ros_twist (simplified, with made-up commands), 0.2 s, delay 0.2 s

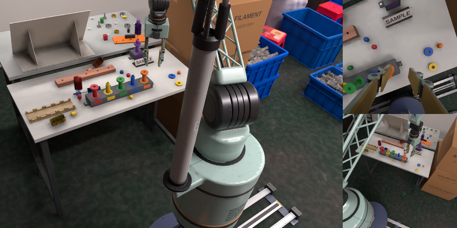R 766 -220 913, 0 0 -100, -50 -87 0, 55. Base. Camera -435 635 1858, 56 -49 -67, -57 -81 11

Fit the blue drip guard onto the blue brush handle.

twist: {linear: {x: 0.000, y: -0.211, z: -0.076}, angular: {x: 0.00, y: 0.02, z: -0.36}}
gripper: {position: 0.055}
cmd_vel: {linear: {x: 0.000, y: 0.000}, angular: {z: 0.00}}
